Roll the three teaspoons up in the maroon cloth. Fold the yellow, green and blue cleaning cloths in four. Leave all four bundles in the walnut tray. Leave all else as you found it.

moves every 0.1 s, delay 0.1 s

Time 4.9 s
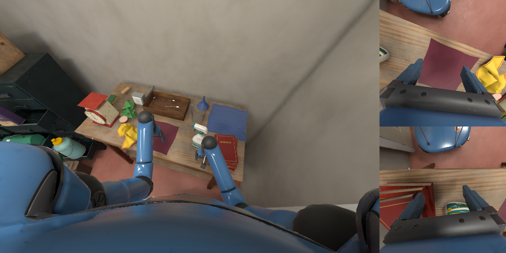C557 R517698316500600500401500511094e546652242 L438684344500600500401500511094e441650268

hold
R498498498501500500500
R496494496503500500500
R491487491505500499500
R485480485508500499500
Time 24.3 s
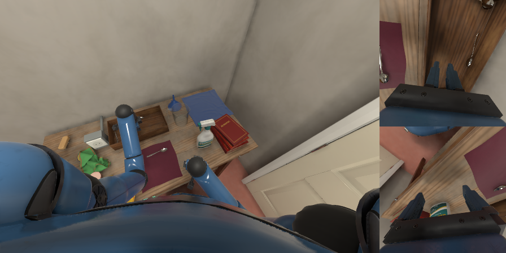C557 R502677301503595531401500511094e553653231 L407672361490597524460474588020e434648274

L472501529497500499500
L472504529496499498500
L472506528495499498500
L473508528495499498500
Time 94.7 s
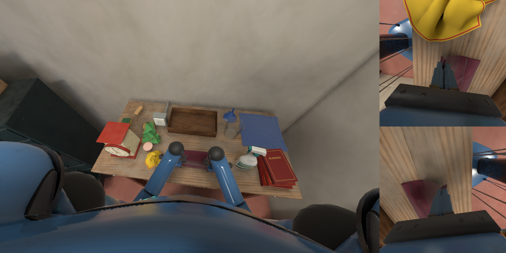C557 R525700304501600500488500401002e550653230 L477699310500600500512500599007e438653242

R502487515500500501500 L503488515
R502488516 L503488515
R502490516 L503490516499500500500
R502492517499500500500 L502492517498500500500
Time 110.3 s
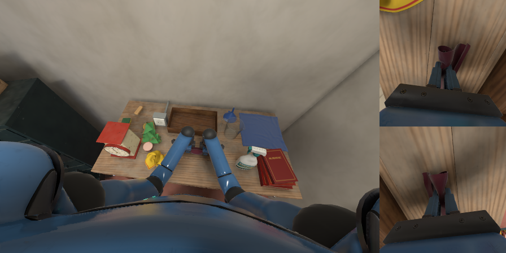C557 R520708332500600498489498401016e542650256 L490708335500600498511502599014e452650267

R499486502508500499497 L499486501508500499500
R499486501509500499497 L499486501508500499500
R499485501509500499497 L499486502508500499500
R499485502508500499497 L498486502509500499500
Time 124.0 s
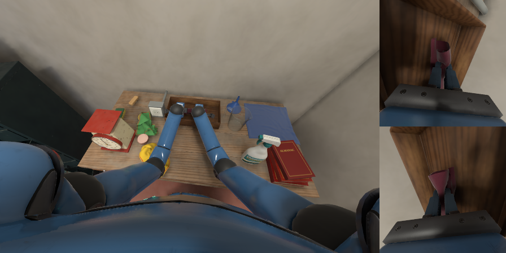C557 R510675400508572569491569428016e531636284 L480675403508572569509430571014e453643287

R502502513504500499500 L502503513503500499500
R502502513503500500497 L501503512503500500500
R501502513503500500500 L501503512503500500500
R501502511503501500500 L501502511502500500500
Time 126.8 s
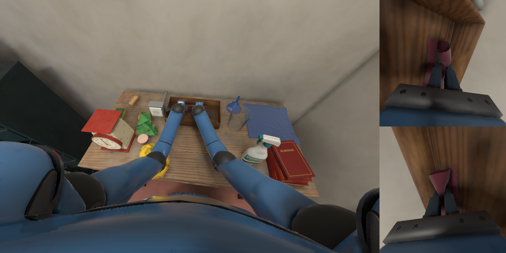C557 R511678409509567574492574434015e530632290 L481678412509567574508425566014e454640292

R500500500
R500500500
hold
hold
hold
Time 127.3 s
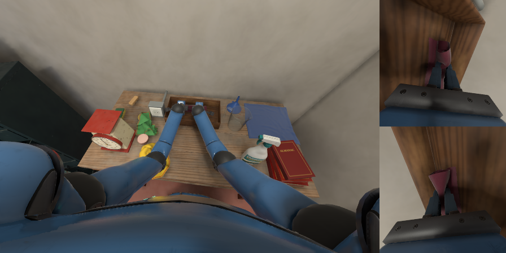C557 R511678409509567574492574434015e530632290 L481678412509567574508425566014e454640292

hold
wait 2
R500500501501500500500 L500500501
R501501502502500500500 L500501502501500500500
R501502505503500500500 L501502504503500500500
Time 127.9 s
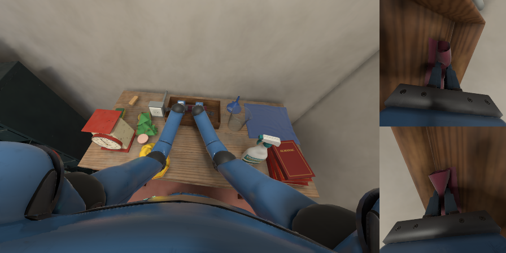C557 R511678409509566575492575435015e530632290 L481678413509566575508425566014e454640292

R501503507504500500497 L501503506504500500500
R501503508504500500500 L501503508504500500500
R501503508504500499500 L501503508504501499500
R501503508505500499500 L501503507504501499500
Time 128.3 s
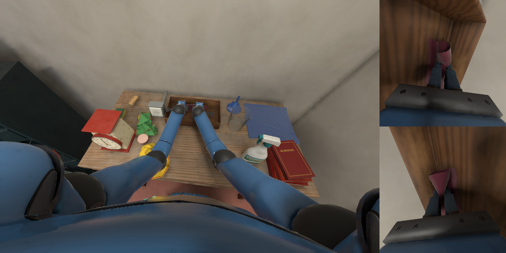C557 R511680413509562578493579439015e530630292 L482680416509561578507421561014e454639293

R501503507505500500497 L501503507504500500500
R501501505503500500500 L501502505503500500500
R501500503502500500500 L500501503502500500500
R500500501
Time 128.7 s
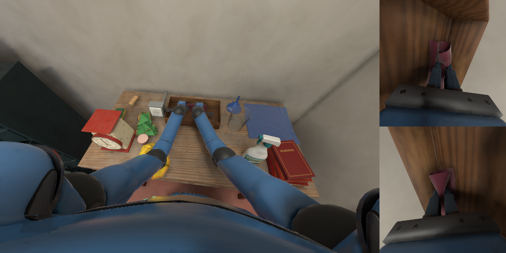C557 R512681415509557581493582443015e530629293 L482681419510558581507418557014e455638295

hold
R500499500500501500497
R500499500500501500497
hold
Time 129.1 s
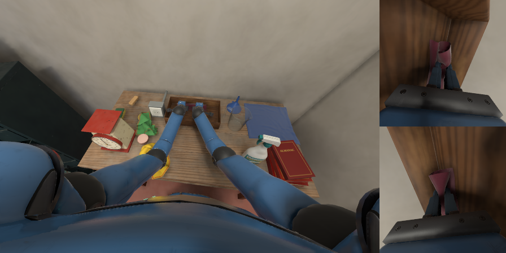C557 R512681416510557581493582443015e530629294 L482681419510557581507418557014e455638295

hold
hold
hold
hold
hold
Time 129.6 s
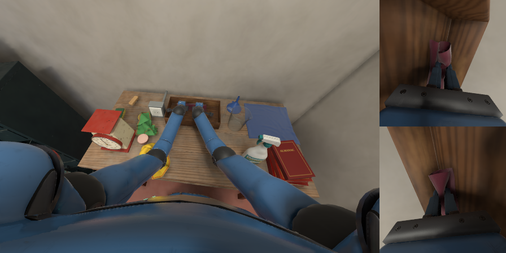C557 R511681416510557581493582443015e530629294 L482681419510557581507418557014e455638295

hold
R501500500500500500497
R501500500500500500515 L500499500500500500516
R501499500
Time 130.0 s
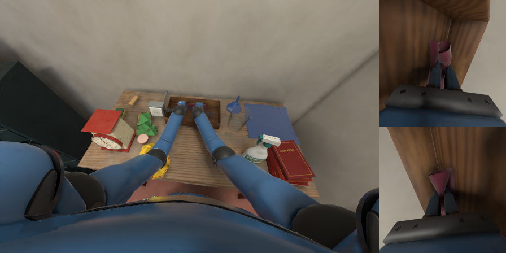C557 R512681416510557581493582443015e530629294 L482681419510557581507418557014e455638295

R500498500 L500498500
R500497500 L500498500
R500499499 L500497500
R500500499
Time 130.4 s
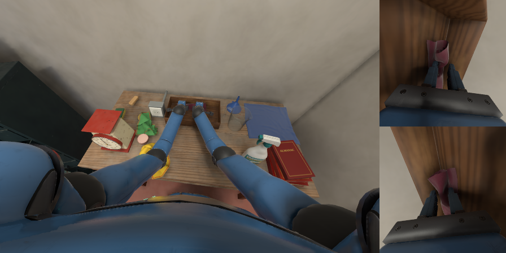C557 R512680416510557581493582443030e530629294 L482680419510557581507418557030e455638295

R500499500 L500499500
L500499501500499499500
hold
L500499500500500500500
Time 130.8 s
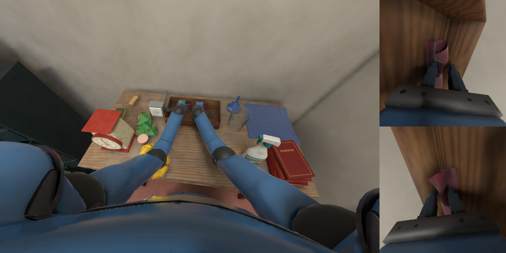C557 R512680416510557581493582443030e530629294 L482680419509557581506418557030e455638295

hold
hold
R500498498 L500498498
R500496496 L500497496
R499494492499499500500 L499495492499500500500
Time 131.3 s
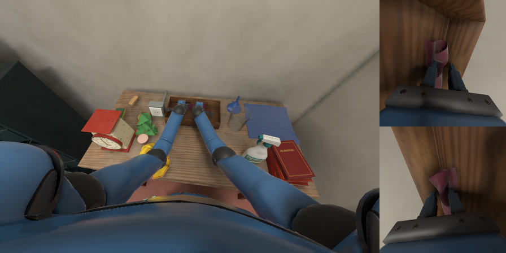C557 R512679415510557581493582443030e530629293 L482679419509557581506418557030e455638294

R498492489 L499491489
R498491489499500499500 L499490488499500500500
R499491489499500499500 L499491489
R499490490498500500500 L499490491498500501500
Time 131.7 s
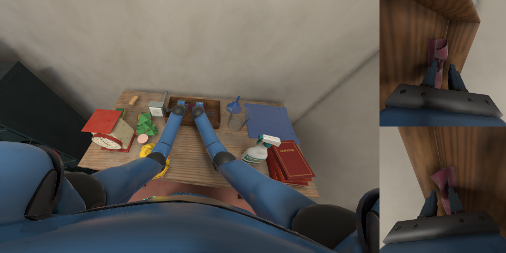C557 R511676411510559580494581442030e531634288 L481676414509559580506419558030e454641290

R499490491496500501500 L499490491496500501500
R499488492496500501500 L499489492496500500500
R500489492496500500500 L499489492495500500500
R500489492495500500500 L499488492495500501500
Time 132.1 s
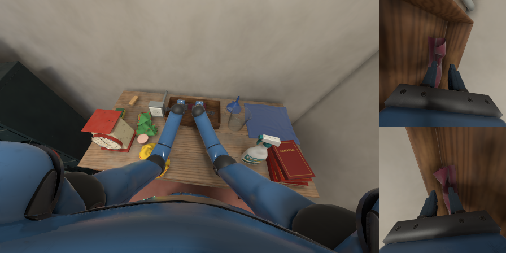C557 R511671407509563577493578438030e531635286 L481671410509563577507422563030e453642288

R500488492495500501500 L499488493495500501500
R500488493495500501500 L499488493495500501500
R500489493495500500500 L499489493496500500500
R499491495497500500500 L499492494497500500500
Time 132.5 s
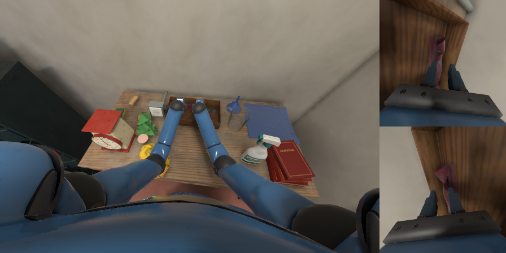C557 R511666403508569572492573432030e531635286 L480666407508569572508427568030e454641289

R499495497498500500500 L499495496498500500500
R500498498 L500497499499500500500
hold
hold
